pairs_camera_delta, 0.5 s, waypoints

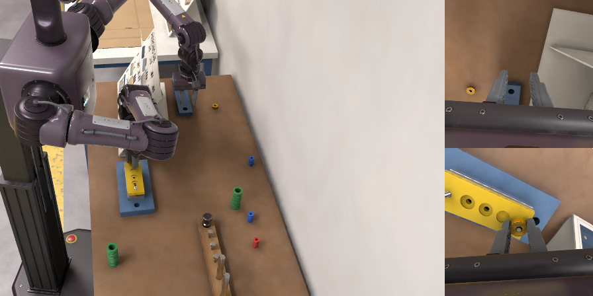R -302 47 1799, -9 71 70, -67 -56 48, 23. L -124 -166 1932, -8 71 70, -98 9 -20, 32. Base. Camera 1401, 8 -71 -70

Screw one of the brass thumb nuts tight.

R: position x=+0 y=+0 z=+0 rotation rx=+2.2 ry=-18.9 rz=-18.6 grip=+11 | L: position x=+0 y=+0 z=+0 | base forward=+0 left=+0 turn_left=+0.0
